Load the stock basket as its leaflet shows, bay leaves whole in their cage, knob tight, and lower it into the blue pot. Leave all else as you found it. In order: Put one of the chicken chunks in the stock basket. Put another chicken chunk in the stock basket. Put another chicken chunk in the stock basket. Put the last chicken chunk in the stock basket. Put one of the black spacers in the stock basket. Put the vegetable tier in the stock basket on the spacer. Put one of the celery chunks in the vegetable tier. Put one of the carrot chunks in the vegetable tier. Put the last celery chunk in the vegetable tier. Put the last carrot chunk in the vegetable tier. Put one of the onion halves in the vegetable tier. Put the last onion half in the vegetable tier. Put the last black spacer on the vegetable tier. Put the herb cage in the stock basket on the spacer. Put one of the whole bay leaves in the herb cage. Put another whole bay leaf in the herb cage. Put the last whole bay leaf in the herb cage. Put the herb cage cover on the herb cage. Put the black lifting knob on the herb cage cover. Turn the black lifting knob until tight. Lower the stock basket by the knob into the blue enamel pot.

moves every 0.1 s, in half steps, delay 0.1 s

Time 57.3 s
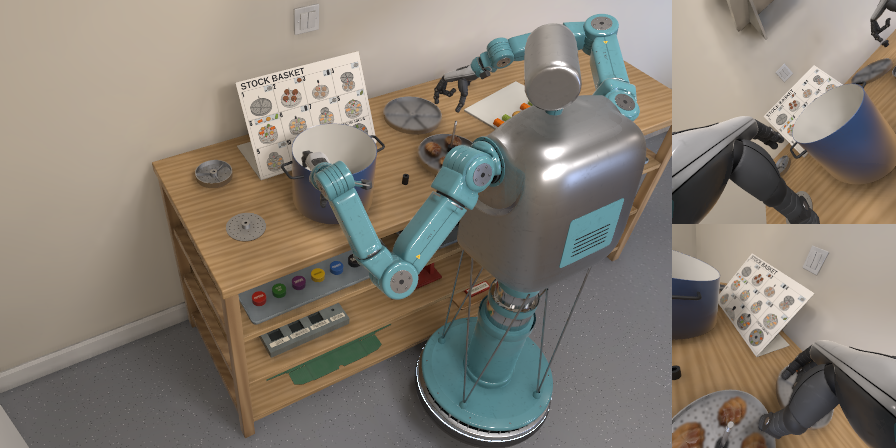C545 R593778668482596478421499561035t515511625i515580625m506543574e694715666 L494758547489594532531534411096t515512623i521394624m504394625e540779491

R464544590502560499500t500503500
R463546591502560499500t500503500e428528502
R463546591502560499500t500503500e422524496
R464546590503558500500t500503500i500496500
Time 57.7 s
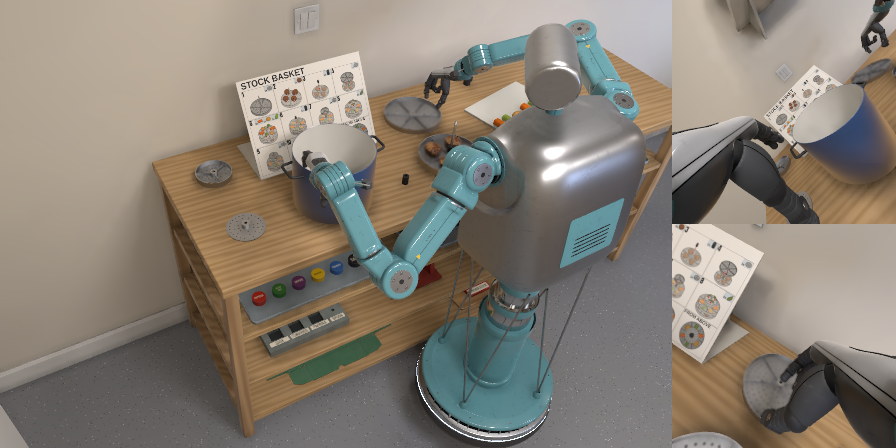C545 R585787688476596487454501589029t515515624i515577625m506543574e681720667 L494758547489594532531534411096t515512623i521394624m504394625e540779491

R463548588503558500500t501500500i500499500
R467558580502554499500t500501500
R473564566502546499500i500502500
R483564541502530499500i500501500
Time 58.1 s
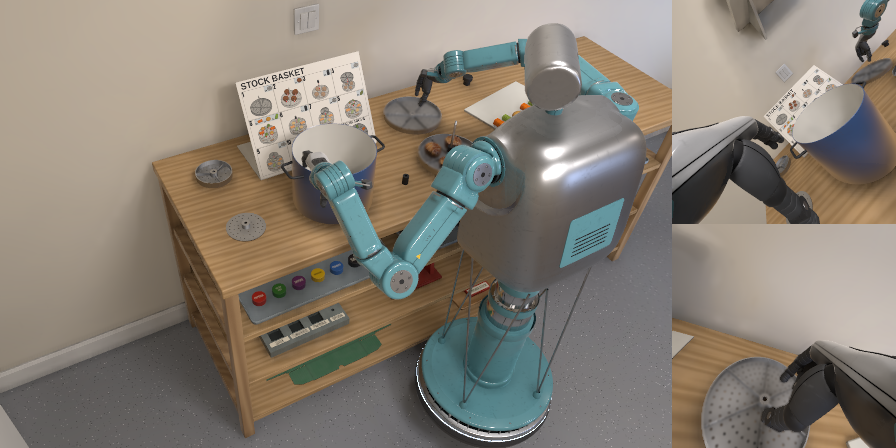C545 R578798706474597497493501600027t515517624i515576625m506543574e662730664 L493758547489594532531534411096t515512623i521394624m504394625e540778491

R493558517e463538482
R498540504
R500518500
hold
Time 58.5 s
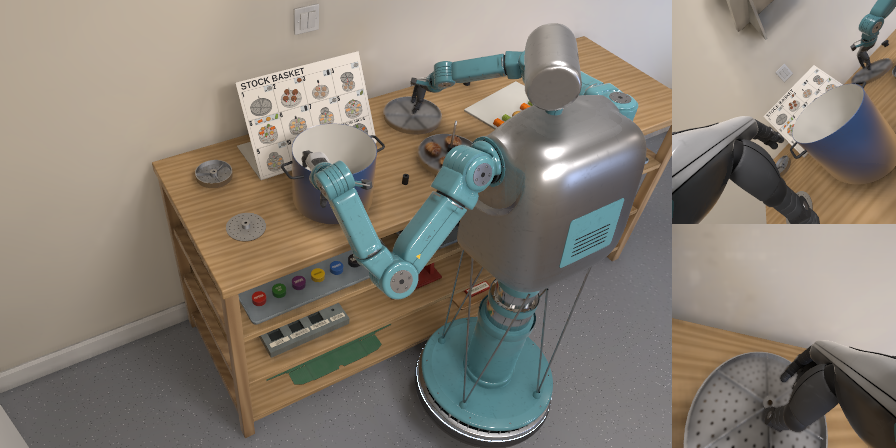C545 R576808710474597500502500600027t515517624i515576625m506543574e653738659 L494758547489594532531534411096t515512623i521394624m504394625e540778491

hold
R499512498t500501500i500499500
R499524498t500505500i500495500
R500528497
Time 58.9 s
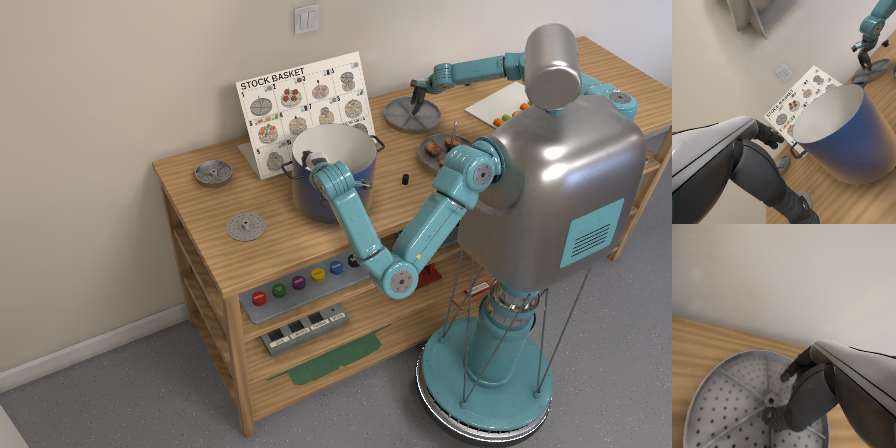C545 R576810710474597500502500600026t515518624i515576625m506543574e653739659 L494758547489594532531534411096t515512623i521394624m504394625e540778491

R500528497t500505500i500495500
R499522498t500504500i500495500
R500514500t500504500i500495500
R501506502t500504500i500495500
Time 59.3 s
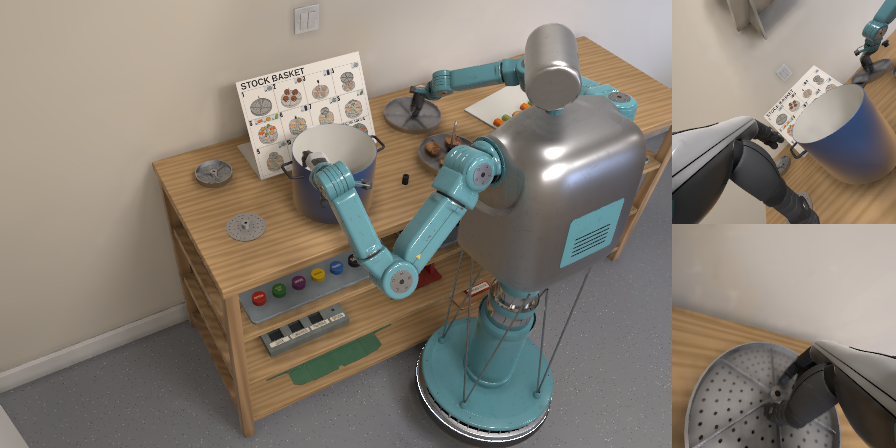C545 R576815709474597500502500600017t515523625i515569625m506543574e651743658 L494758547489594532531534411096t515512623i521394624m504394625e540779491

Rt500505500i500495500
R500500500t500505500i500495500
Rt500505500i500495500
Rt499505500i500495500
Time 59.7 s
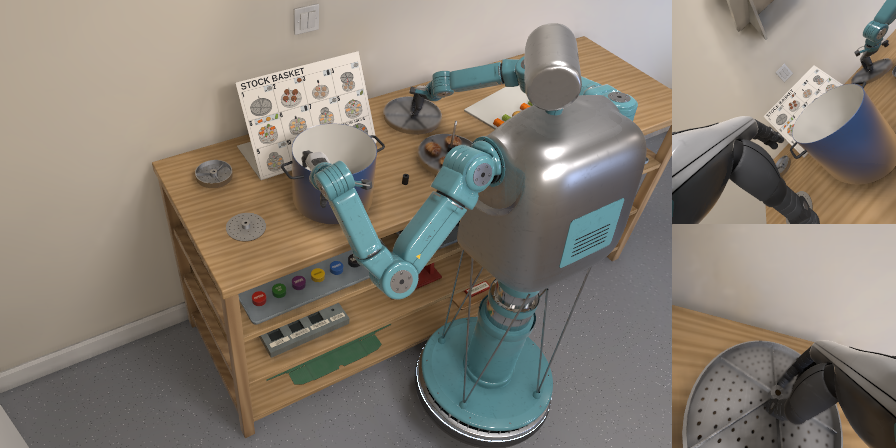C545 R576816710474597500502500600009t515529625i515564626m506543574e651743658 L494758547489594532531534411096t515512623i521394624m504394625e540779491

Rt500501500i500499500
Rt501511496i502489496m500500499
Rt502522492i504478491m500500497
Rt503529488i505471487
Rm500500497
R500494500m500500497
R500468500m500500497
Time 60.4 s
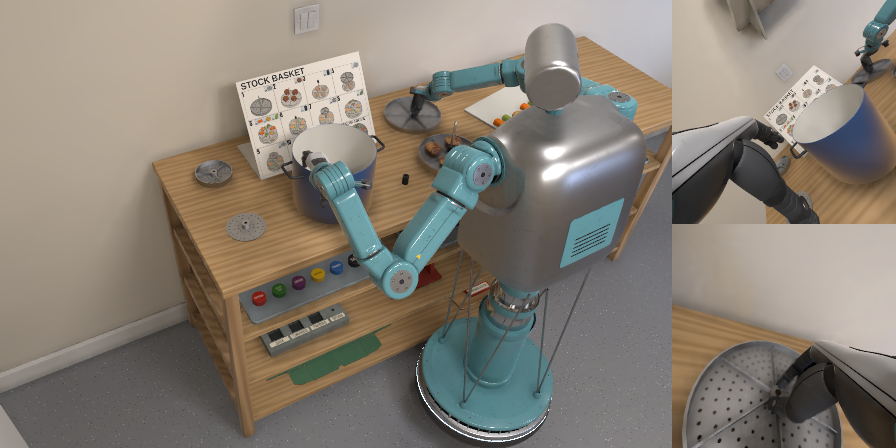C545 R576816710474597500502500600005t515532624i516561625m506543570e651743658 L494758547489594532531534411096t515512623i521394624m504394625e540779491

R502436496m500500497
R510414472500498500500e538430522
R523404445500494500500t504528488m500500497e555416526
R533404426500490500500e565418523
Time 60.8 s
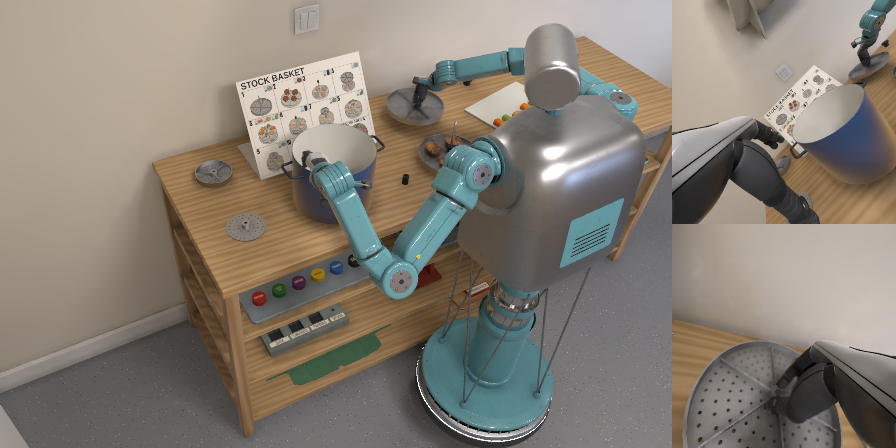C545 R577802706474597500500500600005t515532624i516561625m506544567e656735661 L493758547489594532531534411096t515512623i521394624m504394625e540779491

R535408416500488500500m500500497e566426514
R537412412499488498500e559432507
R537414409497488500500e551436500
R537414409497488500500m500501499e549440495 Le498500501
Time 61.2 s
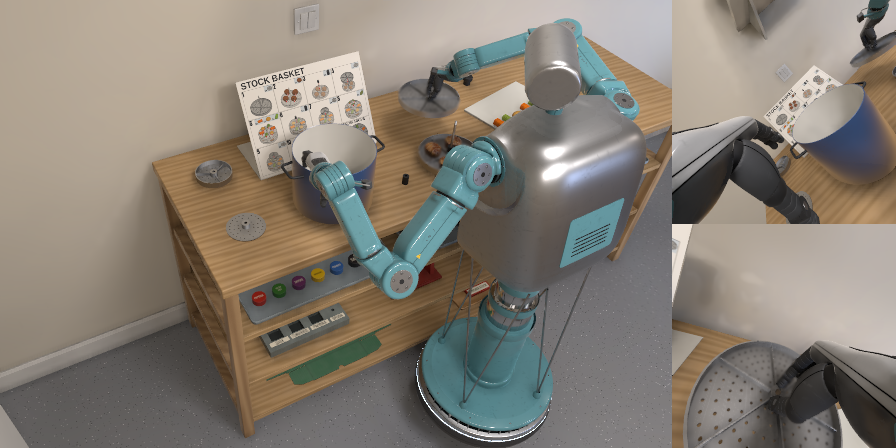C545 R585783688474596499492499600004t515533624i516561625m506544564e669719665 L493758547489594532531534411096t515512623i521394624m504394625e540778491

R537414409499488498500e545440490
R537412409499488498500
R536418407499488498500
R537432403499488498500
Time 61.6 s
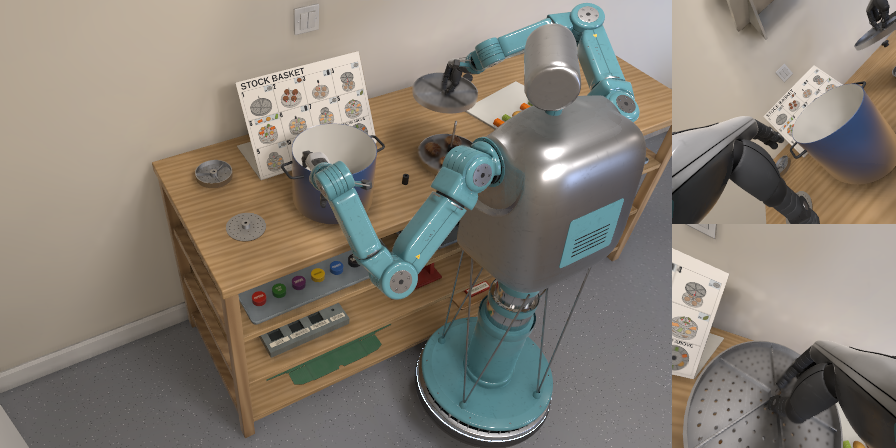C545 R593765668474596497483499599005t515533624i516561625m506545563e679706663 L493758547489594532531534411096t515512623i521394624m504394625e539779491

R539458405499488498500t505527489e521462484
R527520434499490498500e502492496
R512578468e485530513
R502590490e479546518
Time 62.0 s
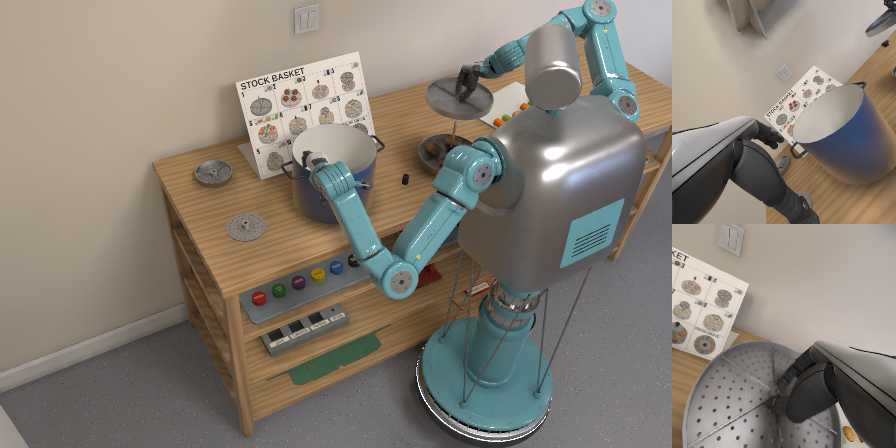C545 R600762652474597495476499597005t516532624i516561625m506545563e683700661 L494758547489594533531534412096t515512623i521394624m504394625e540779491

R500568497e481536512
R502536499e492520507
Re500508503
hold
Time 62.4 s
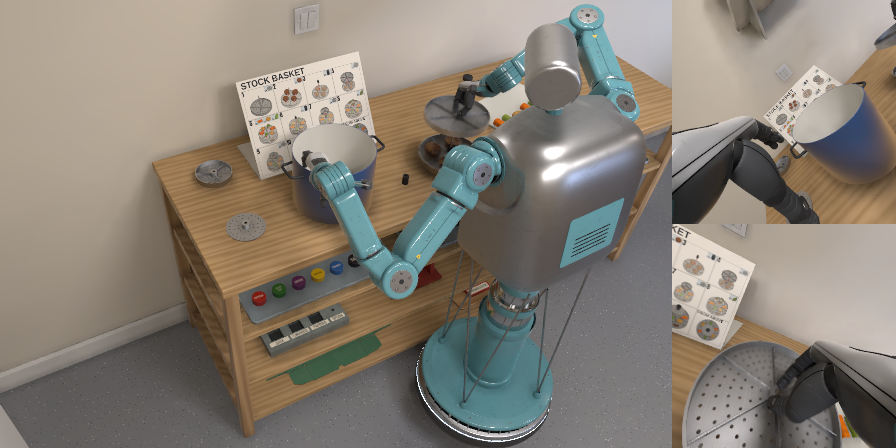C545 R600775651475597494476499597005t516532624i516561625m506545563e680708663 L494758547489594532531534411096t515512623i521394624m504394625e540779491

hold
R502502499
R503506500503500500500
R501508502
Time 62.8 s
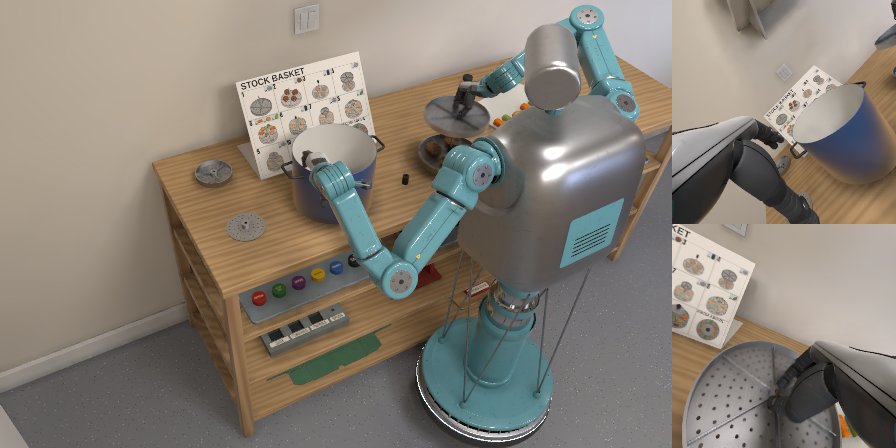C545 R600776651475597494476499597005t517532624i516561625m506545563e680708664 L494758547489594532531534411096t515512623i521394624m504394625e540779491

R501508502
R502508499502500499500
R502510499
R500512500
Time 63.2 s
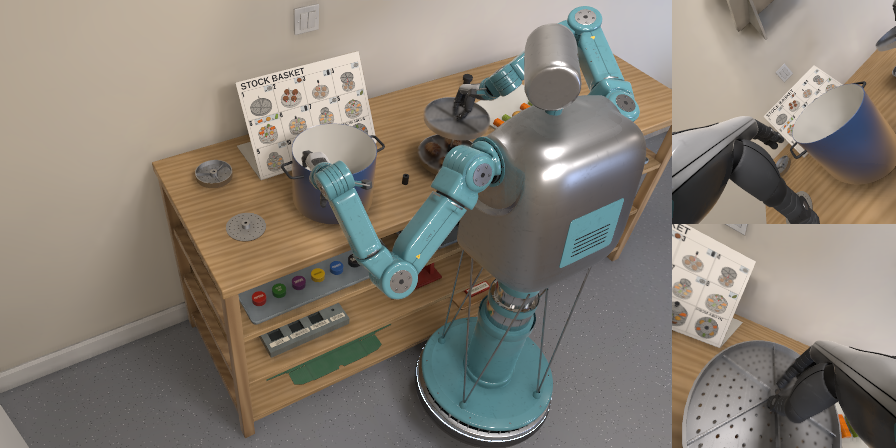C545 R601777651475597496476498597005t517532624i516561625m506545563e679709664 L494758547489594532531534411096t515512623i521394624m504394625e540779491

R500510500
R500506500
hold
hold
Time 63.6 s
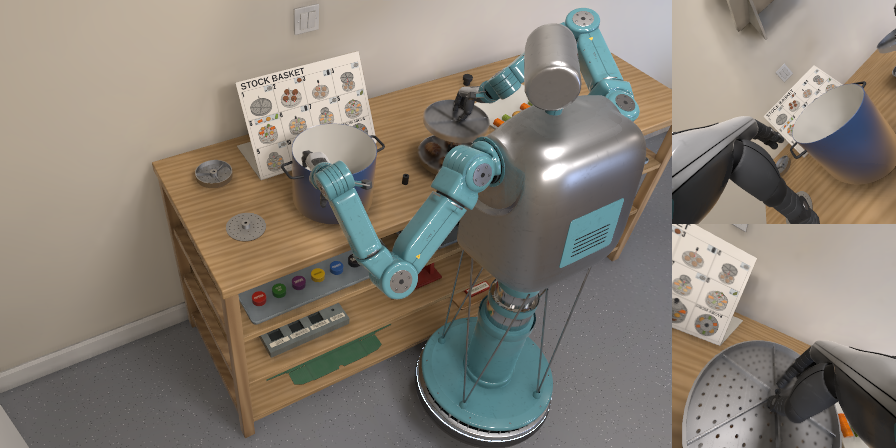C545 R601780652475597496476498597005t517532624i516561625m506545563e678711664 L494758547489594532531534411096t515512623i521394624m504394625e540779491

hold
R500508500t502522492i503477491m500501499
R500516500t502518494i502481493e492506499
R500512500t502514495i502484494e494504500
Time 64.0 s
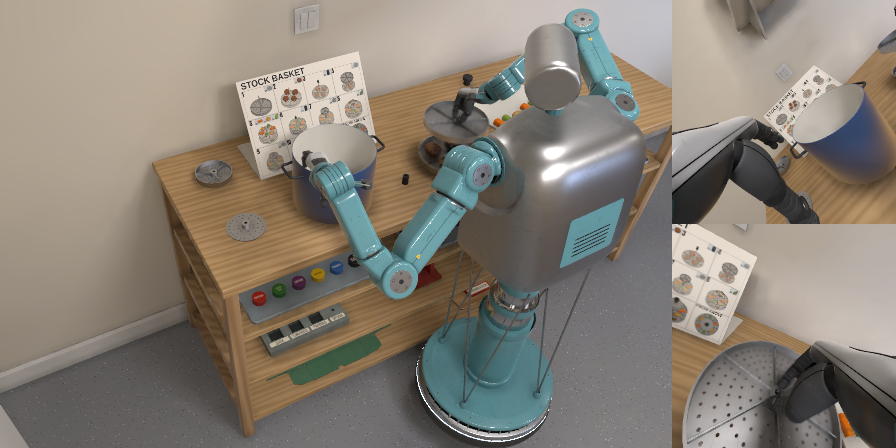C545 R601781652475597496476498597005t517532624i515561625m506545563e678711664 L494758547489594532531534411096t515512623i521394624m504394625e540779491

Rt501512496i502486495
Rt501511497i502488496
R500498500t500510498i502489497
R500502500t500509498i501491497
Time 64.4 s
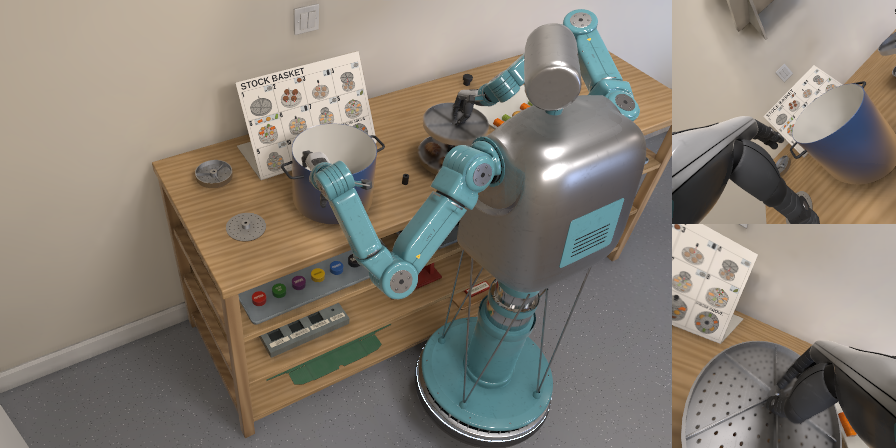C545 R600782652475597496476498597007t517531624i515561625m506546562e677712664 L494758547489594532531534411096t515512623i521394624m504394625e540779491

R500516500
R500530500i501492497
R502544499t500508498i501492498e487524503
R502554499e486532505
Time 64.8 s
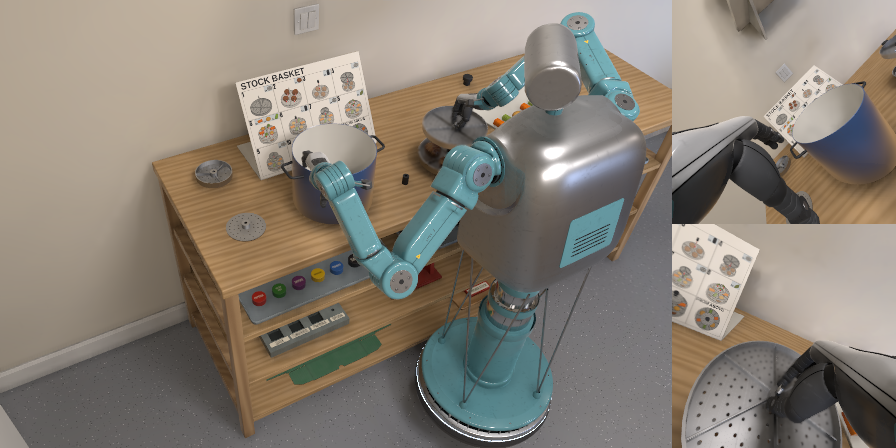C545 R600787652475597496476498597007t517531625i515562625m506546562e677714665 L494758547489594532531534411096t515512623i521394624m504394625e540779491

R500556500e484536503
R500552500e487536503
R500540500e491528502
R502530499e493520501
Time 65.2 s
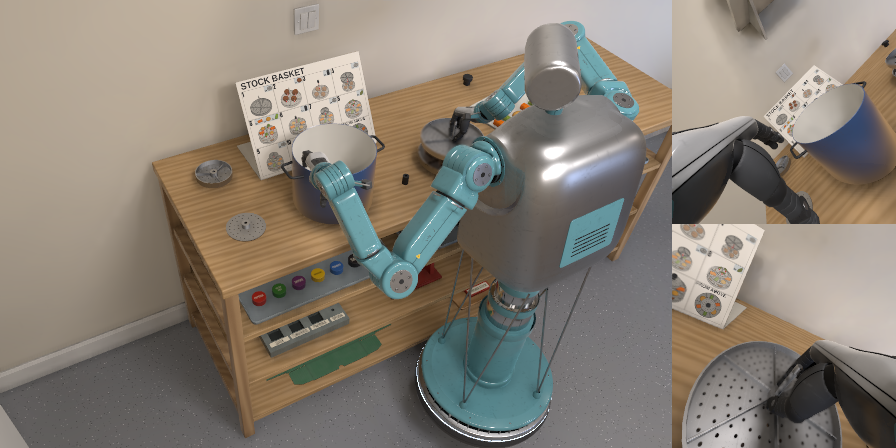C545 R601799651475597496476498597007t516531625i515562626m506545562e673721666 L494758547489594532531534411096t515512623i521394624m504394625e540779491

R500514500
hold
hold
hold
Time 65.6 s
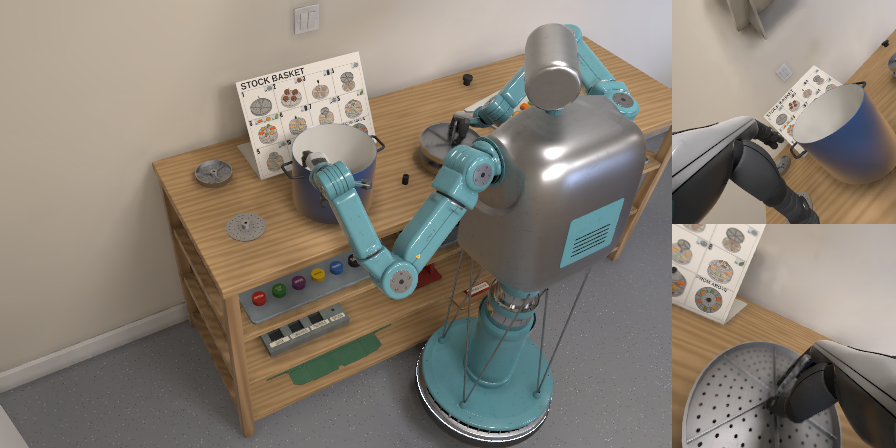C545 R600802652475597496476498597007t516531625i515562626m506545562e672724666 L494758547489594532531534411096t515512623i521394624m504394625e540779491

R502500499t500505499i501495499
Rt500501500i500499500
Rt500499500i500501500
R500500500t500498500i500501500
Rt500498500i500502500
Rt500497500i500502500
Rt500493500i500507500m500499503
Rt499495500m500500504
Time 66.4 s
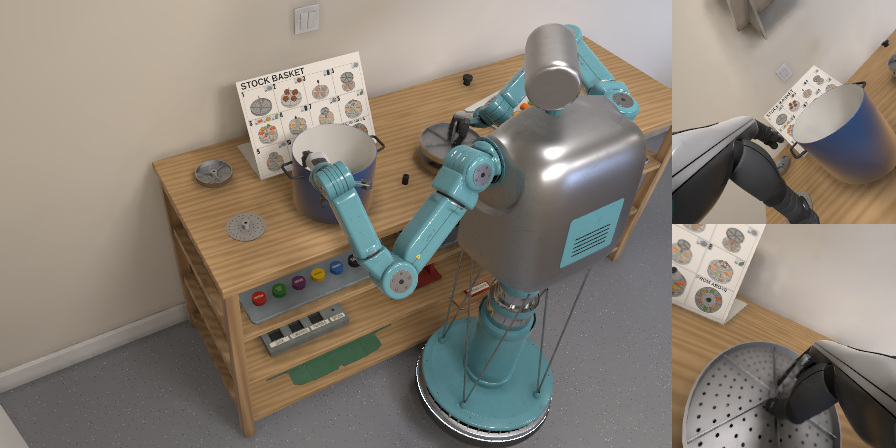C545 R601802651475597496476498597012t516528625i515565626m506545562e673724666 L494758547489594532531534411096t515512623i521394624m504394625e540779491

Ri500504499m500499508
Rm500498508
Rm500499507
Rm500499503
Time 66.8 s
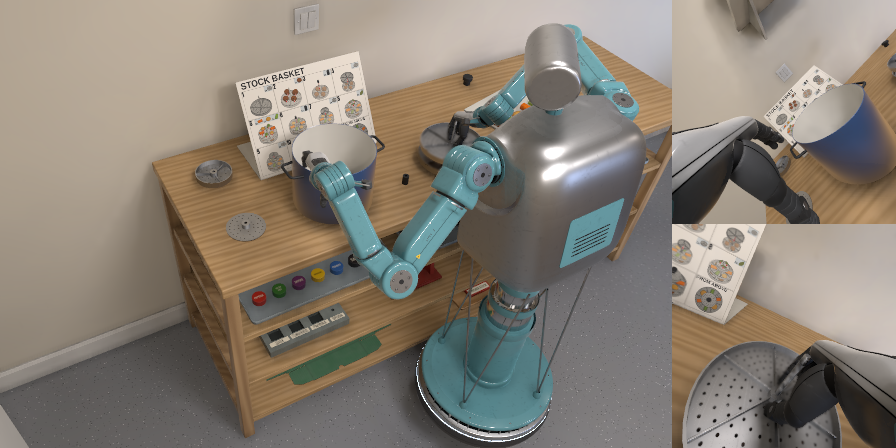C545 R601802651475597496476498597018t516523625i515571625m506544570e673724666 L494758547489594532531534411096t515512623i521394624m504394625e540779491

Rm500500502
hold
hold
R500470500
R500438500
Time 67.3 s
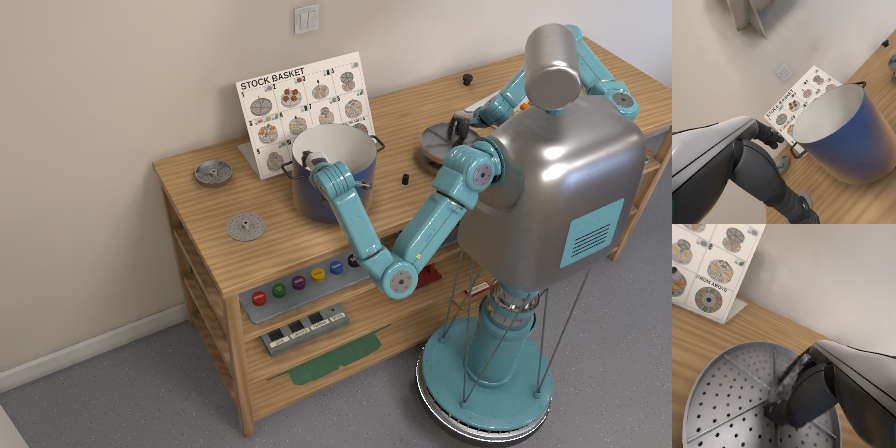C545 R601801651475597496476498597018t515523625i515571625m507543574e673724666 L494758547489594532531534411096t515512623i521394624m504394625e540779491

R500416500e522440494
R500408500e522434491
R500416500e523448490
R500438500e515460490
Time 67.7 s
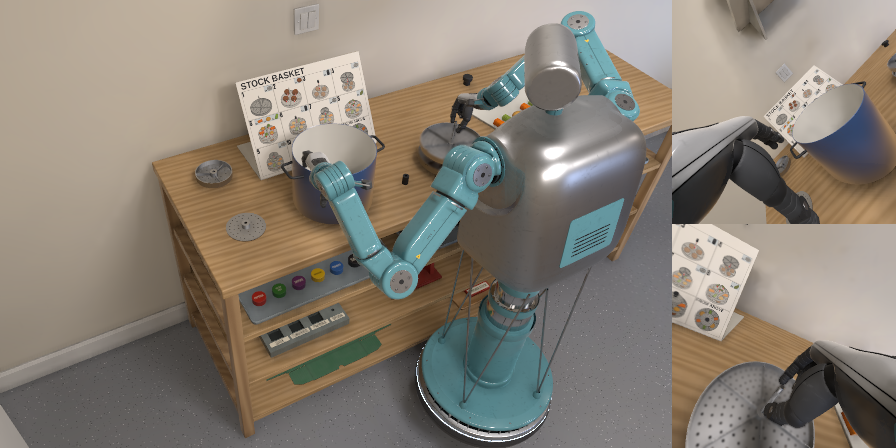C545 R600783651475597496476498597018t515523625i515571625m507543574e677713665 L494758547489594532531534411096t515512623i521394624m504394625e540779491

R500466500e509480495
Re504492499
hold
hold
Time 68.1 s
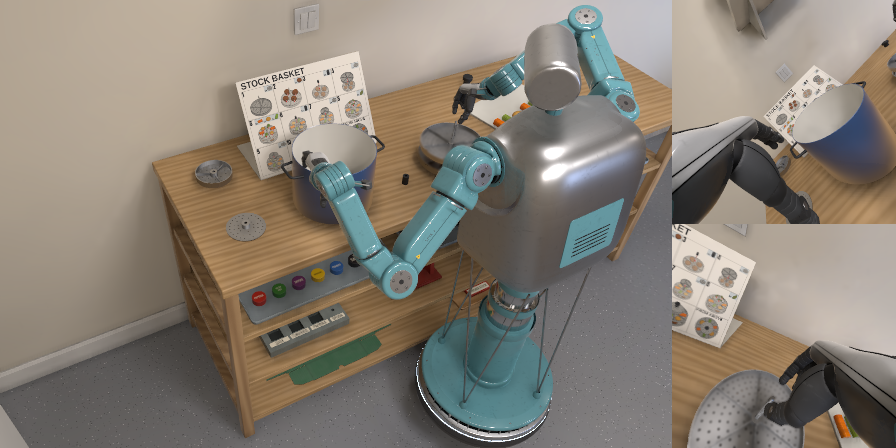C545 R601777651475597496476498597018t515523625i515571625m507543574e679708664 L494758547489594532531534411096t515512623i521394624m504394625e540779491

hold
Rt500496500i500505501m499500504
Rt499486501i500514502m499504520
Rt500475500i501527500m498525542
Rt500472498i503527498m497548543
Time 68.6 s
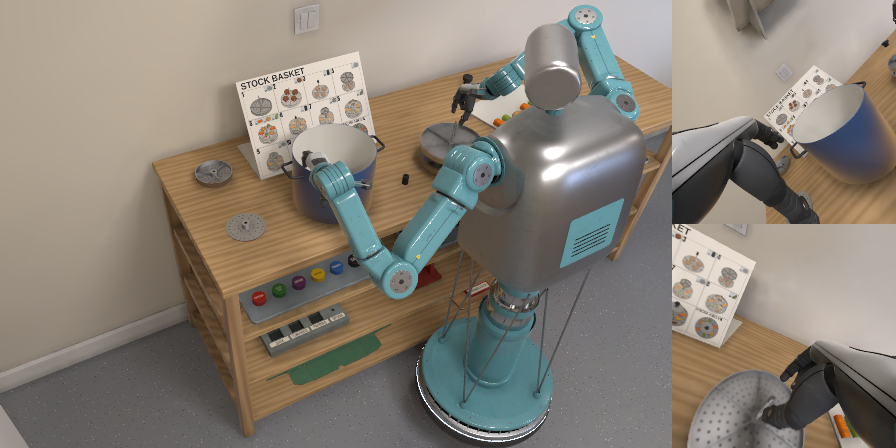C545 R601777651475597496476498597033t515514626i515581627m506544588e679708663 L494758547489594532531534411096t515512623i521394624m504394625e540779491

Rt500479497i506516498m499557527
Rt500488498i505509498m500533510
Rm501518500
Rm500508499
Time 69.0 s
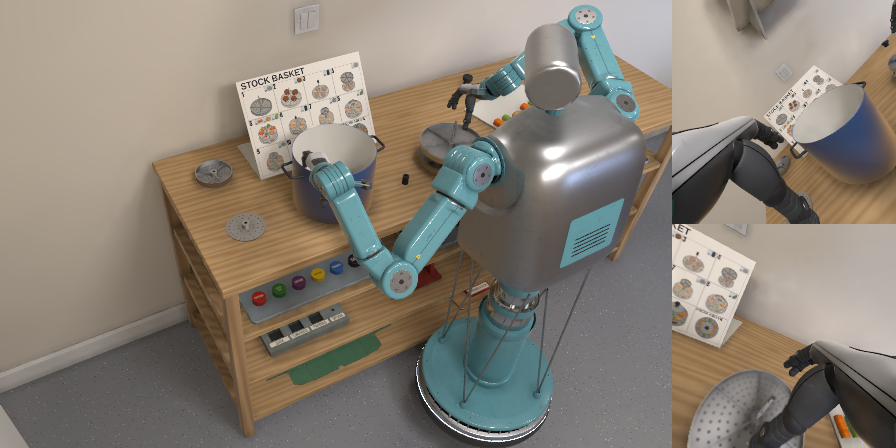C545 R601777651475597496476498597095t515489623i521605624m504600626e679708663 L494758547489594532531534411096t515512623i521394624m504394625e540779491

hold
R505494506500502500500t500509501i500491501m500494500
R519478518500508500500t500511501i500486501m500487500
R539472535500514497500t500513501i500485501m500488500
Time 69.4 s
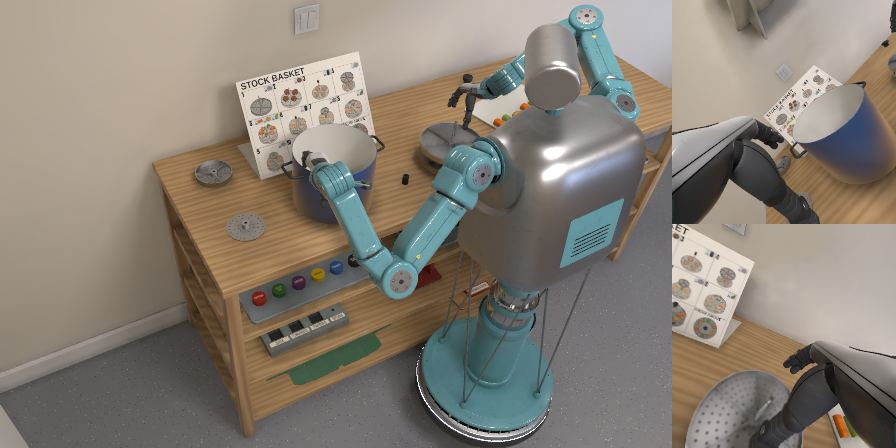C545 R601776652475597496477498597092t515493624i521600625m504602625e679708663 L493758547489594532531534411096t515512623i521394624m504394625e540779491

R564488555500524494500t500512500i500488500m500488500
R580506570501530492500t500512500i500488500m500488500e567504500
R589518577501532492500t500512500i500488500m500488500e570508497
R590526578499532493500t500512500i500488500m500488500e571516496
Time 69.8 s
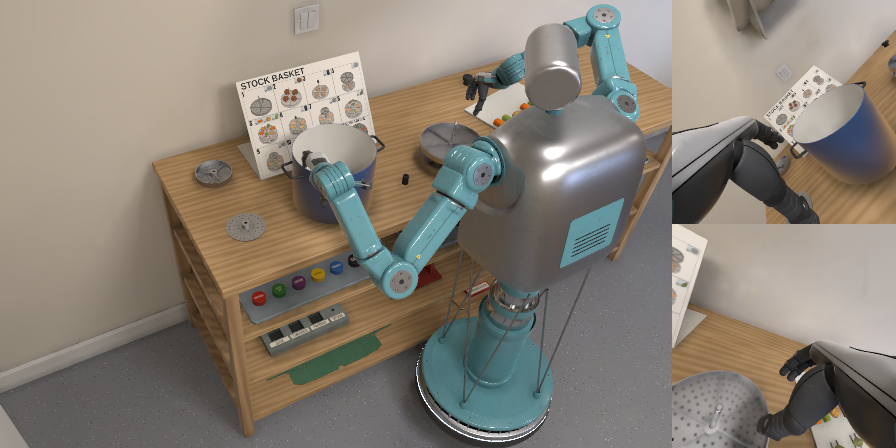C545 R616774665479598501495498600060t515508624i521583625m504585625e691707663 L494758547489594533531534411096t515512623i521394624m504394625e540779491

R591528577499532493500t500511500i500495500m500488500e566520493
R590528578501534492500t500508500i500495500m500495500
R589528577498534491500t500502500m500496500
R589528577498532491500t500499500i500499500m500499500
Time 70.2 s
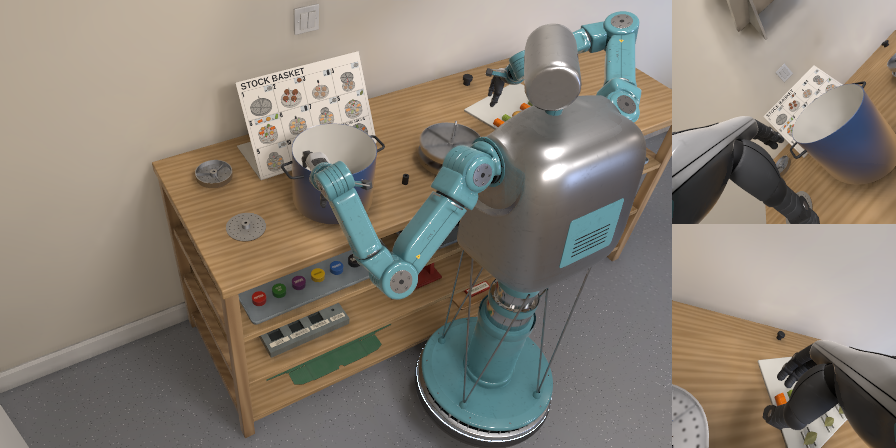C545 R635780682485599504519499598038t515520624i521573625m504574625e706711662 L494758547489594532531534411096t515512623i521394624m504394625e540779491

R590528578498532491500t500503500i500497500m500497500e542522490
R590528578498532491500t500501500i500499500m500499500e536516490
R587526578498532494500t500502500i500498500e533526492
R590528578498534494500i500501500e527534492
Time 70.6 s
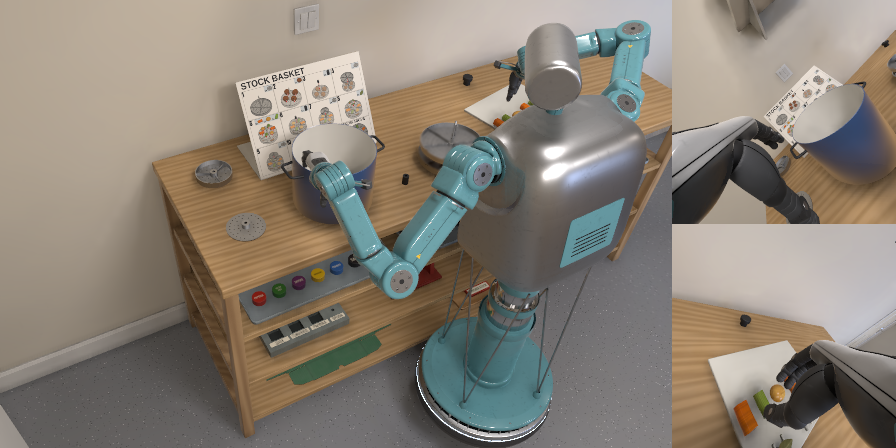C545 R655786699491600504542500591034t515521625i521571625m504571625e716716660 L494758547489594533531534411096t515512623i521394624m504394625e540778491

R590528578496534493500
R590528578496532493500
R587528578498532494500
R584534575496530495500e488514508
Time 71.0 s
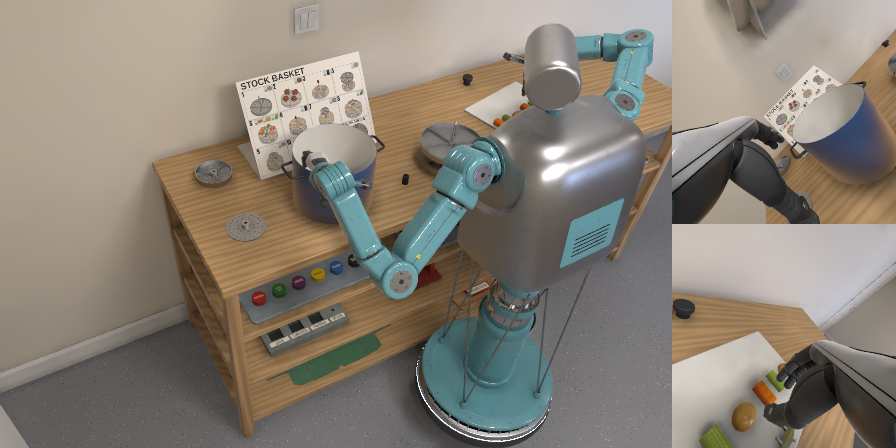C545 R674792716497600502563500578034t515522625i521572625m504571625e720722659 L494758547489594532531534411096t515512623i521394624m504394625e540779491

R574544566496526495500i500499500e477514513
R555552550499520496500
R528556526500510497500
R505548506
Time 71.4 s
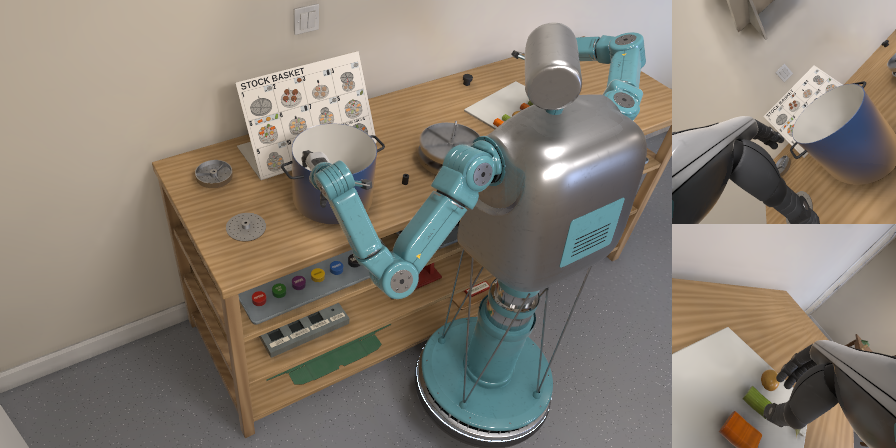C545 R689802728500600499576500566034t515522625i521571625m504571625e717726661 L494758547489594532531534411096t515512623i521394624m504394625e540778491

R497526500
R497508500501500502500
R497500500
hold
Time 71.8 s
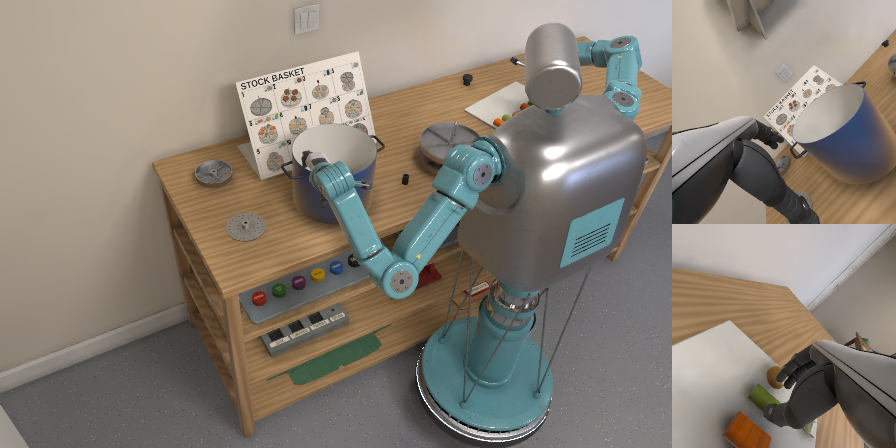C545 R689807728500600500576500565034t515522625i521571625m504571625e715729662 L494758547489594532531534411096t515512623i521394624m504394625e540778491

hold
R498510501500502500500
R500522500
R500528500502502499500
R500526500
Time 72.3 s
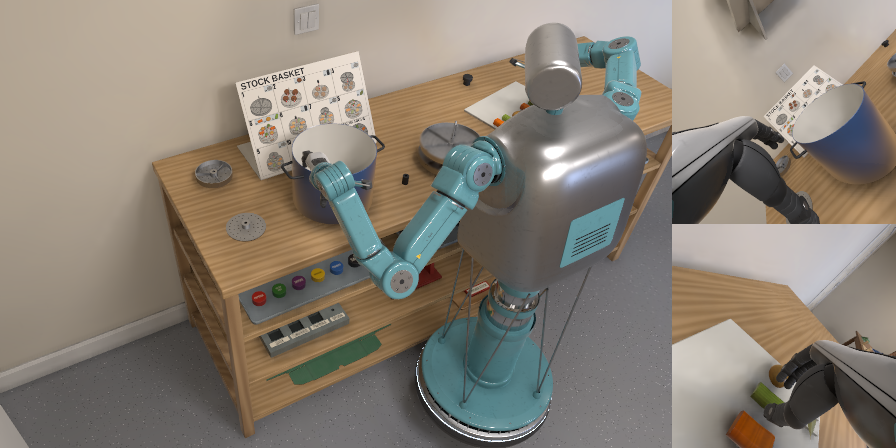C545 R688810728500600500576501565034t515522625i521571625m504571625e714730663 L494758547489594532531534411096t515512623i521394624m504394625e540778491

R499516498
hold
R500500500
hold
R500502500t500503500i500497500m500497500
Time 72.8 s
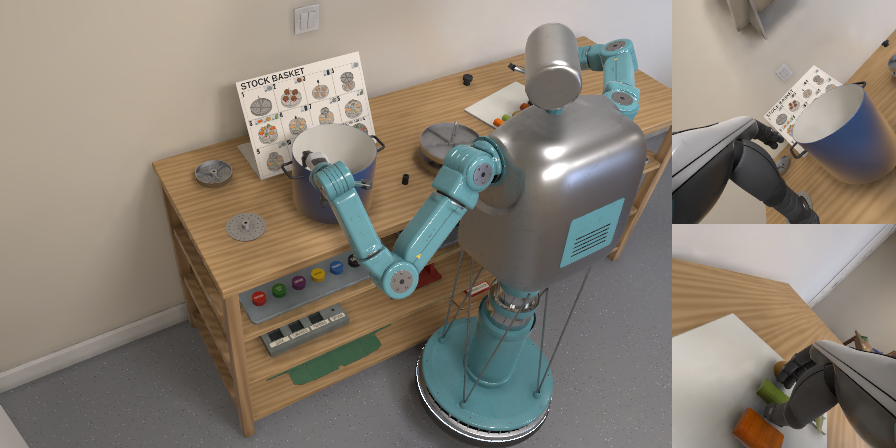C545 R688813728500600501577500564034t515522625i521571625m504571625e713732663 L494758547489594532531534411096t515512623i521394624m504394625e540778491

R500506500t500505500i500495500m500495500
R502510499498500501500t500505500i500495500m500495500
R502508499t500505500i500495500m500495500
Rt500505500i500495500m500495500
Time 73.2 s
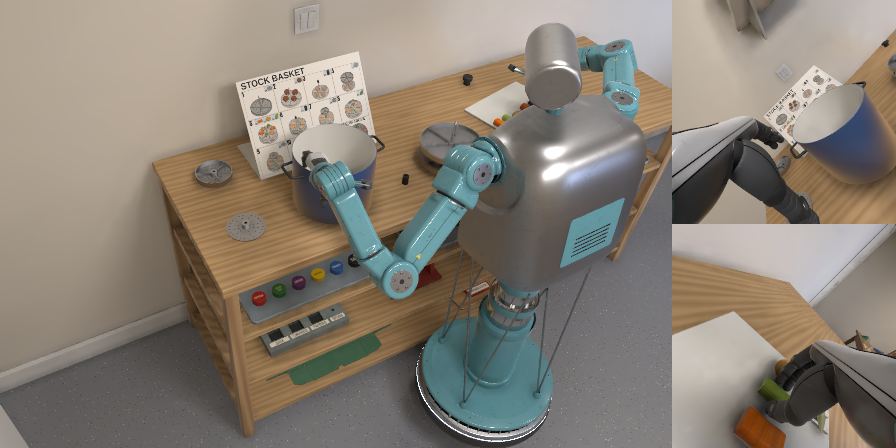C545 R689814728500600500577500564024t515527625i521566626m504566625e713733663 L494758547489594532531534411096t515512623i521394624m504394625e540778491

Rt500505500i500494500m500495500
Rt500501500i500499500m500499500
Rt500505498i500497499m500499499
Rt501510497i500495498m500498499
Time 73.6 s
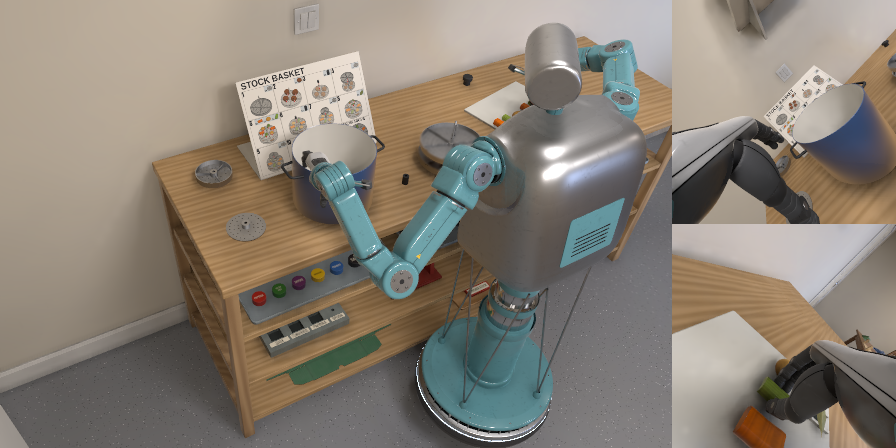C545 R689815728500600500577500564020t515528625i521563626m504564626e713733663 L494758547489594532531534411096t515512623i521394624m504394625e540778491

Rt501511497i499494498m500497499
hold
R500496500t500511498i500493498m500496499
R500472500
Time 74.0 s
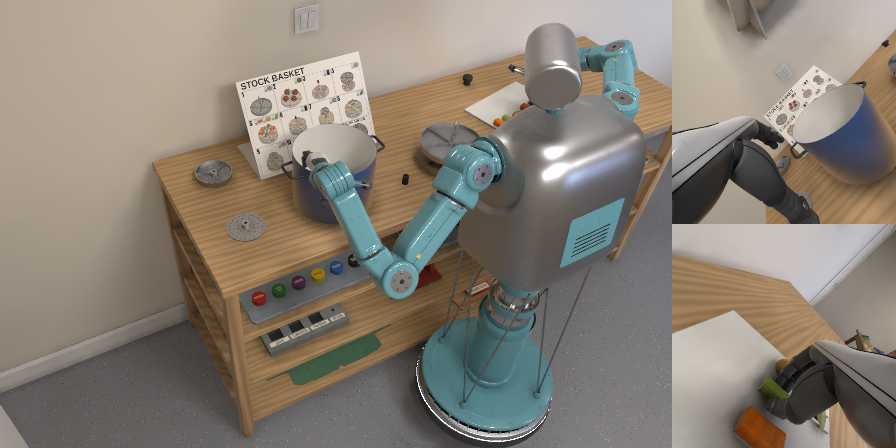C545 R689815728500600500577500564018t516530624i521563625m504563625e713733663 L494758547489594532531534411096t515512623i521394624m504394625e540778491

R495444497
R473436473500494500500
R448444444499488498500
R431458425499486498500
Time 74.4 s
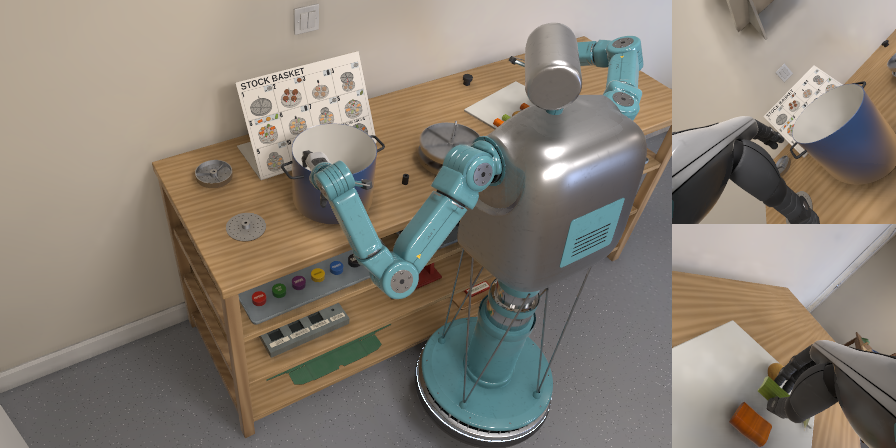C545 R685804724500600500575500566017t515530625i522563625m504563626e716729662 L494758547489594532531534411096t515512623i521394624m504394625e540778491

R423470416500484500500e497478500
R419478411500484500500
R418480410499482498500
R418480410497482500500
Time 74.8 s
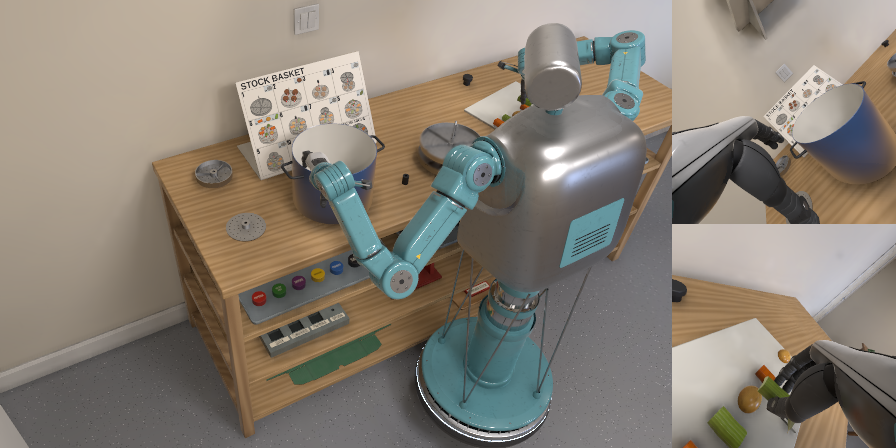C545 R669797706500600501566499575017t515530625i522563625m504563626e716724661 L494758547489594532531534411096t515512623i521394624m504394625e540779491

R418480410497484500500e457482514
R416480411498484501500e442482516
R415480410498482501500e434482516
R418480410497482500500e424484514
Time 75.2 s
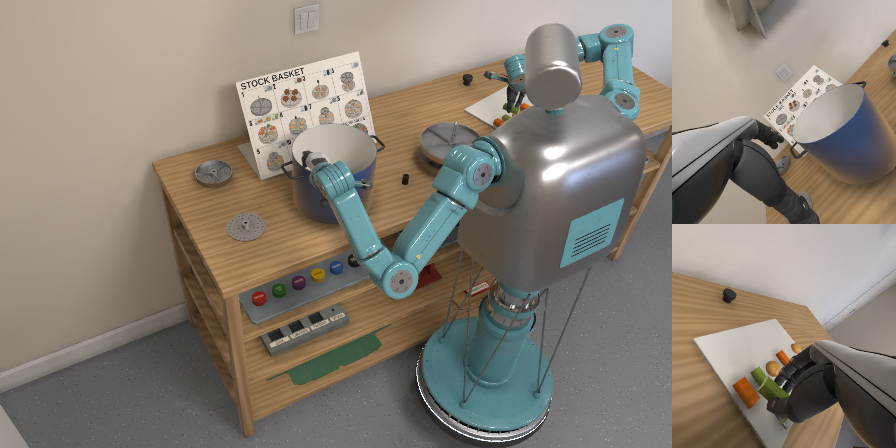C545 R651793687500600501556500583017t515530625i522563625m504563626e707721664 L494758547489594532531534411096t515512623i521394624m504394625e540779491

R419480411499482498500e417486512
R418482410500482500500e412490508
R416482411498482501500e405484501
R416480411497484500500e394462489
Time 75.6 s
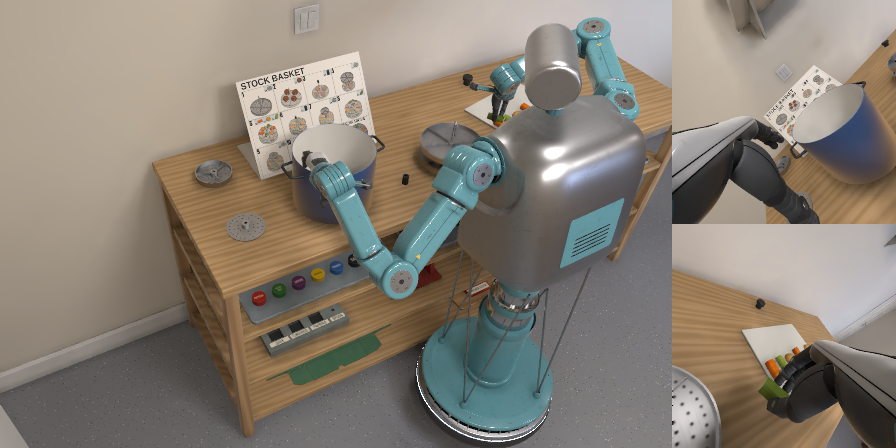C545 R634788667500600501544499590017t515530625i522563625m504563626e690718666 L494758547489594532531534411096t515512623i521394624m504394625e540779491

R421484413499484498500e393468482
R430502420500484500500t501510497i499493498m500496498e402496480
R440522435498488501500e418502479
R465540464498492501500e444510485
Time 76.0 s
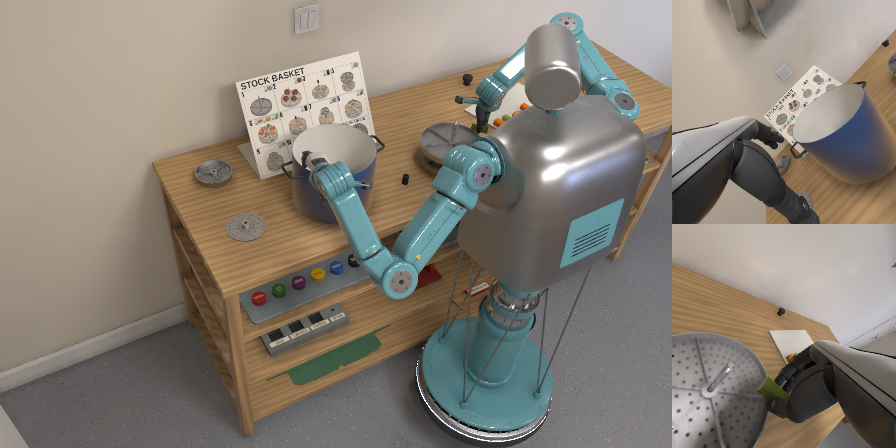C545 R618787650500600501534499594017t515530625i521562625m504563625e667714663 L493758547489594532531534411096t515512623i521394624m504394625e540779491

R489548488e471524494
R502534499e490522501
hold
R500500500
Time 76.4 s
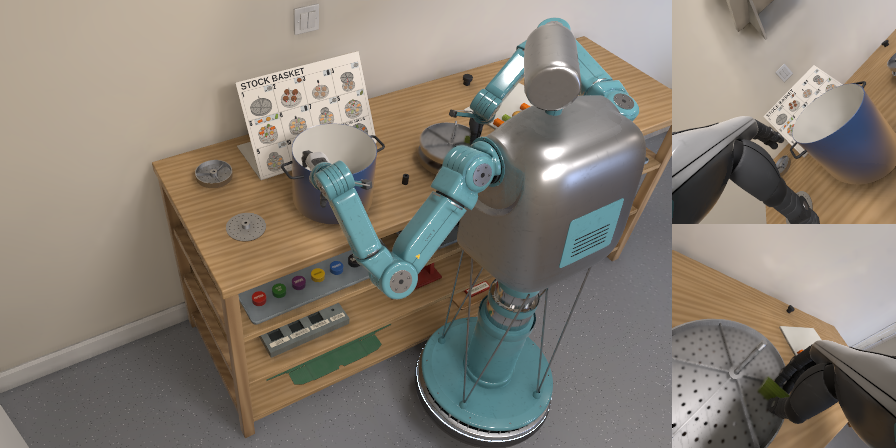C545 R615795647500600500532500595017t515530625i521562625m504563625e659717661 L494758547489594532531534411096t515512623i521394624m504394625e539779491

hold
R500502500
R499514498499502498500
R500524497499504498500
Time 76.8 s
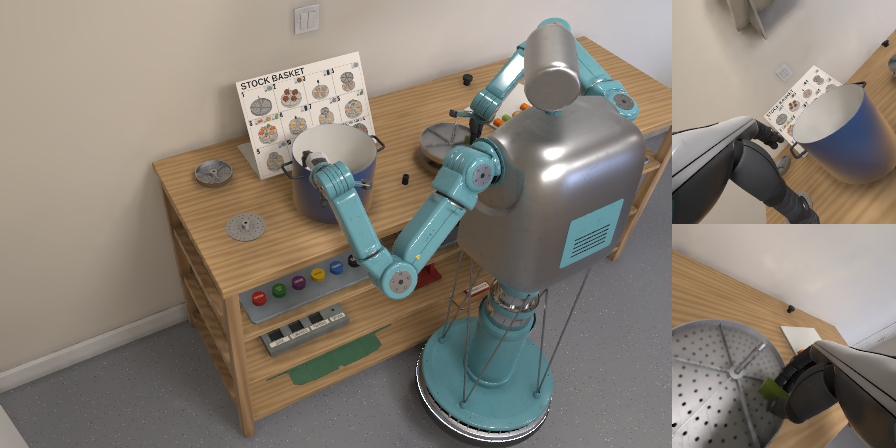C545 R615795647500600500532500595017t515530625i521562625m504563625e659717661 L494758547489594532531534411096t515512623i521394624m504394625e539779491

R500526497
R499524498
R500520500
R500514500
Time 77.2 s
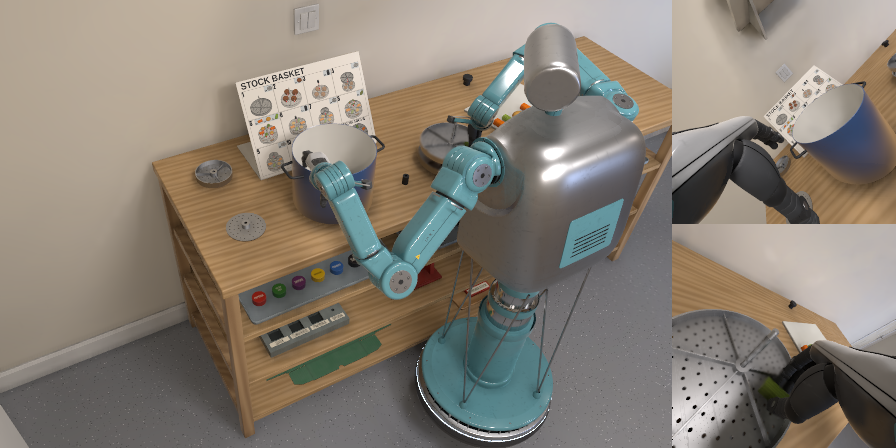C545 R615800646501600499533500594017t515530625i521562625m504563625e657721661 L494758547489594532531534411096t515512623i521394624m504394625e539779491

R500508500
hold
hold
hold
